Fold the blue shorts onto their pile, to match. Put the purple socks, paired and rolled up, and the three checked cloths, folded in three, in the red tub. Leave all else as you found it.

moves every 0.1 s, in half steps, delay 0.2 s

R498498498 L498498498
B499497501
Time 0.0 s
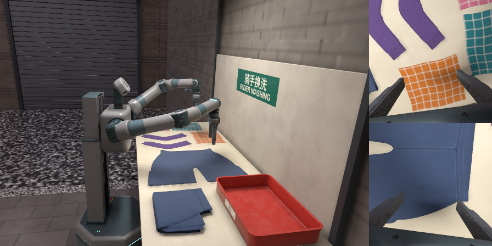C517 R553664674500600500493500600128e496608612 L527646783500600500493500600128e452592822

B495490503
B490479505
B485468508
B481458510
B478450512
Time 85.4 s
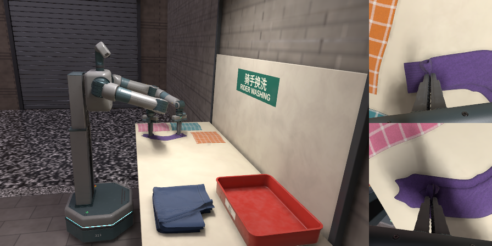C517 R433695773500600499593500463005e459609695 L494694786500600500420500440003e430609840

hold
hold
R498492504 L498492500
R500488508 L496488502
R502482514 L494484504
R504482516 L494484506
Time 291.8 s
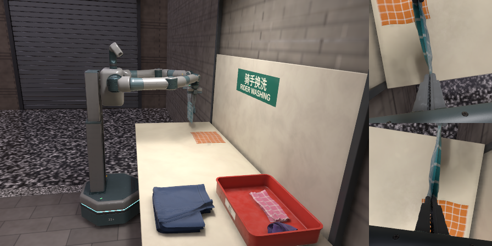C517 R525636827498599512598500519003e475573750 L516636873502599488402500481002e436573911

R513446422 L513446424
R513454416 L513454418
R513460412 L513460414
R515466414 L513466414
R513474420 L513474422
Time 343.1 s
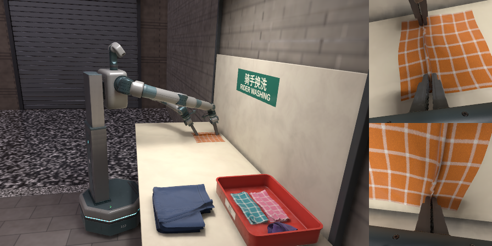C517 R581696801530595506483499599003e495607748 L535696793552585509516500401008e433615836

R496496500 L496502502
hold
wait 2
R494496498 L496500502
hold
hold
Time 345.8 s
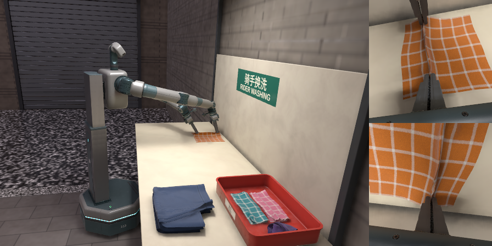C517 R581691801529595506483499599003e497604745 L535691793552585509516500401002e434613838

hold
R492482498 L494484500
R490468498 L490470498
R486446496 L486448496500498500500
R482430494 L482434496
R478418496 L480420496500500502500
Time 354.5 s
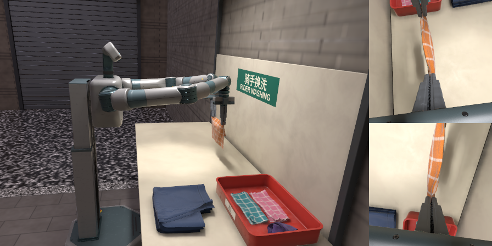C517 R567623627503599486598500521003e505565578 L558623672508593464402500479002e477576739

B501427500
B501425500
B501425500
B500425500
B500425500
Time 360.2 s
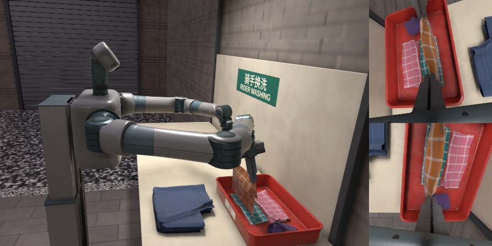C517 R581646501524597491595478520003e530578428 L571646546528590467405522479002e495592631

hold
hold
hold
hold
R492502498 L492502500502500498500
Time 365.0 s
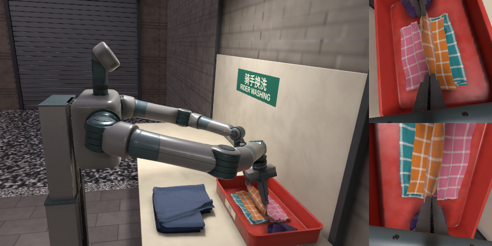C517 R598677505524597491596478515003e533596443 L591677551526591468404523486002e499607617

R474526498 L480526498500504500500
R476526498500502500500 L478526498
R474526498 L476526498
R476526498 L476526498
R476526498 L476526498
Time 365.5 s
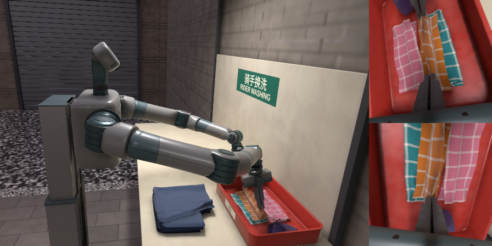C517 R593682505524597491597478513003e532599441 L587682551526591467403523488002e498611618

R476528498 L476526498
R480526498 L478526500
R482524498 L482522498
R488516500 L486518500
R490512500 L490512500
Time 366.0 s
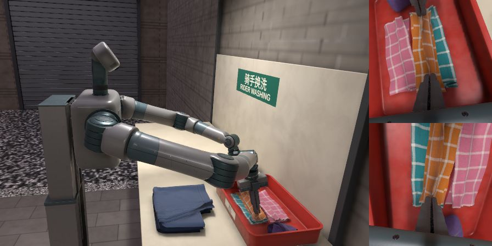C517 R590688505524597491597478513003e531602439 L583688551526591467403523488002e496614620

hold
hold
hold
hold
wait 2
L498498498
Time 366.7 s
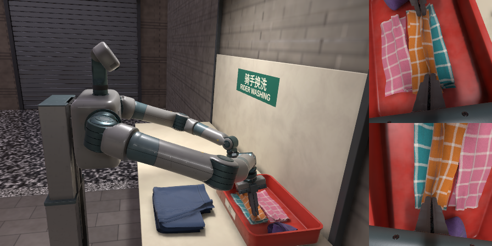C517 R589690505523597491597478513003e531603439 L582690551525591467403523488002e495615620

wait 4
R496496500 L494496500
R492496500500500498500 L492496500502500498500
R488494500500502496500 L490494500502500496500
R486494498502502494500 L488494498502502494500
R484492498502502494500 L486492498502502494500
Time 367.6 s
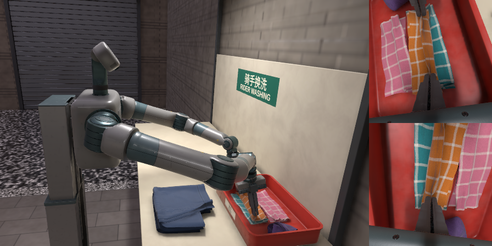C517 R588690505524597491597477513003e531603439 L582690551526591467403523488002e495615621

R482494498502502494500 L484494498502502494500
R482496498 L484496498502500494500
R482498498502500494500 L484496498500500494500
R482500498502500494500 L484500498500502494500
R484500498 L484500500
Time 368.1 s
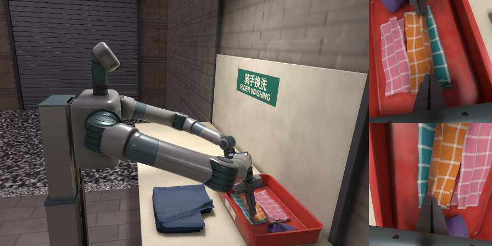C517 R585689504528596492596473511003e530603435 L579689550530590469405527489002e493615624

R484502498500502496500 L484502500502502496500
R486502498500502496500 L486502500
R488502498 L488502498502500496500
R492502498 L492502500
R494500498
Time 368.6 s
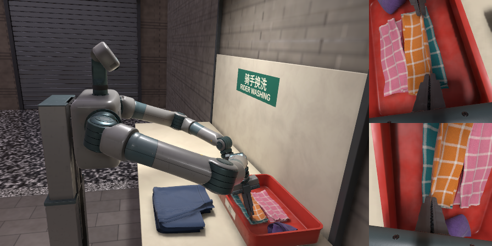C517 R582690504531595492595470511003e529603433 L577690550532590469405530490002e492615626

hold
R496498500500500498500
hold
hold
hold
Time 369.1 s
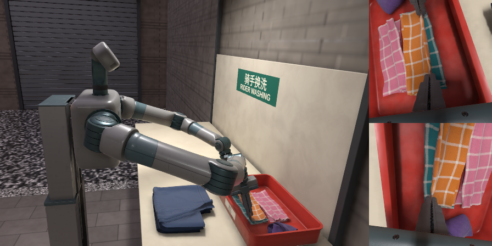C517 R582690504531595492595470511003e529604433 L577690550532589469405531490002e492616627

R498498500500500500510 L496498500500500500510
R496498500500500502507 L494498500500500500507
R494498500 L492498498500500502500
R492496498500500502505 L490496498500500502505
R490496498500500502500 L490496498498500504500
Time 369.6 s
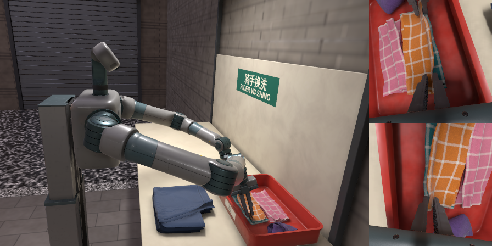C517 R582690503531595492595470511009e529604433 L576690550532590469405530490008e491616627

R490496498500500502508e502496504 L490496498498500504504
R492498498500500504500e502494504
R492498498 L492498500
L492498500
hold
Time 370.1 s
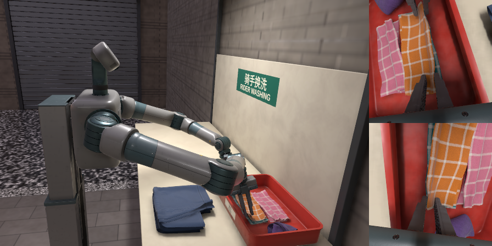C517 R580690503529595492595472511018e529603432 L575690550530590468405528489019e491616627

hold
hold
hold
R488488498500500504503 L490490498498500506503
R480476498498500508505 L482478496498500510504
R478458498498500512500 L482458496496500512500
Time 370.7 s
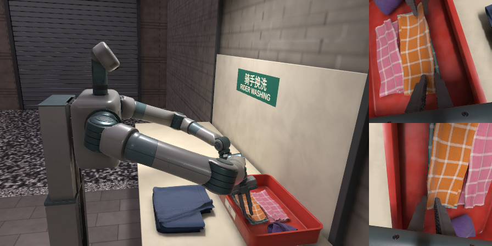C517 R580690503528596492596473511022e529602432 L574690550530590468404528489020e491616627

R484444498496500512500 L484444496496500512503
R490432498496500512500 L490432500498500512500
R494426498496500510507 L494426500498500510504
R500424500498498510500 L498424500498498510500
R504424500498496508504 L502426502498498508505
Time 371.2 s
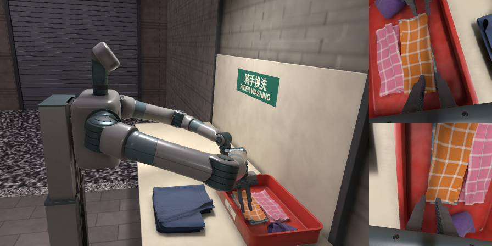C517 R577680503521597490597480511030e530597432 L572680549522592467403520489030e493610628

R510426500498496508500 L506426504498496508500
R516426502498496506505 L508426506498496508505
R520426502496494506500 L512426506498494508500
R524428504496494506503 L514428506496494506503
R526436502496496506500 L516434508498496506500
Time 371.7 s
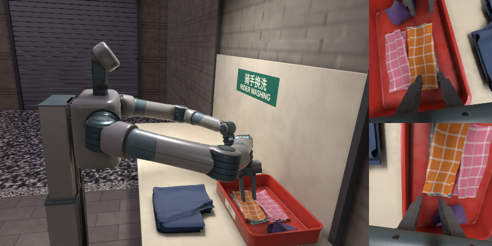C517 R579667503517598490598485513039e532589433 L573667550518592466402514486040e495602628

R526444504498496506500 L514444508498496506500
R520456502 L512456506
R516466502 L508468504
R508480500500498502500 L504478502
hold
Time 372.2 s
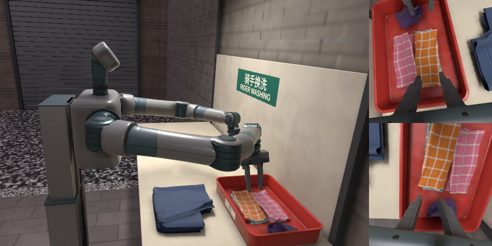C517 R585655503513599489598489517042e533583437 L576655551515592465402510483043e497596626

R500494500
hold
hold
hold
R492482494504500500509 L488484506504498500509
R486466486510498500524 L476468510510496500524
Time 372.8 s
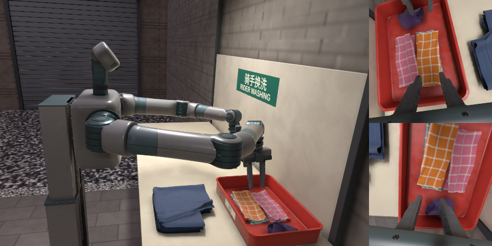C517 R585654503512599489598490517042e533583438 L577654551516592465402510483043e498595626

R474444474518496500500 L458446520518494502500
R464430464524494500515 L444430525524494502515
R458422456528492502500 L434422529528492502500
R454424452528492502511 L428422533528492502511
R452430448526494502500e473494430 L424430537526492500500e488430524
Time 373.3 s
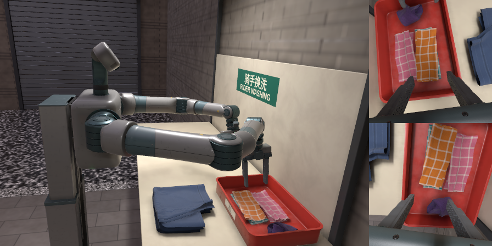C517 R581644498513599500597488519081e529580424 L570644555516596476403512481081e497587629

R449438446522494498506e453486402 L422438541522494498506
R445444443516496494500 L420446545516496496500
R441448439510498490506 L416450545510498492506
R437452437506500490500 L412454547506498490500
R437458435504500490504 L412458547504500490504
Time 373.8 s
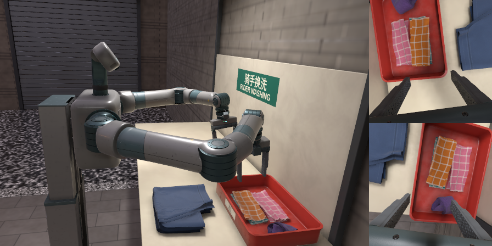C517 R573633489514598514596483521105e519577404 L557633562519598490404517479105e492575637

R439466437502500490500 L418466547504500490500
R445474443502500492500 L426474543502500492500
R456482452502500494500 L440482533502500494500
R468488466500500496500 L454488524
R480492480 L472494514500500498500
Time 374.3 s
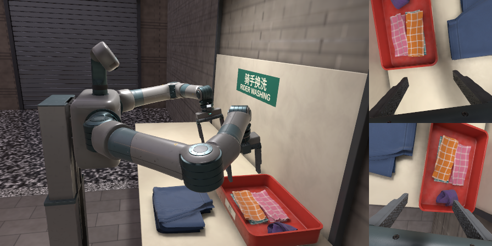C517 R561626476521596517595475520108e508575389 L541626570526596493405524479108e482572650

R488496490
R494498496500500500500 L492498504
R496498500 L496498502
hold
hold
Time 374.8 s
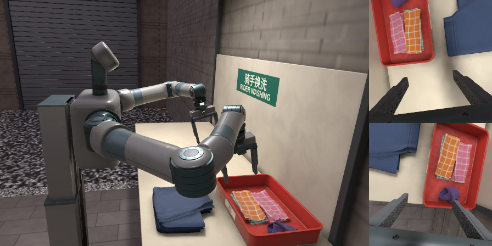C517 R558625473523596517595474520108e506575386 L537625573528596493406526479108e479571652

hold
hold
R498498502
hold
R498498502
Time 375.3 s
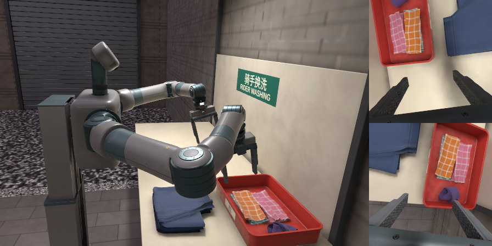C517 R558625473523596517595474520108e506575386 L537625573528596493406526479108e479571652

hold
hold
hold
hold
hold
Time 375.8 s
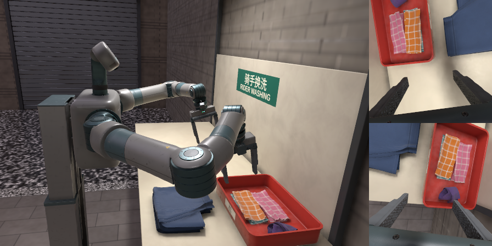C517 R558625473523596517595474520108e506575386 L537625573528596493406526479108e479571652

done
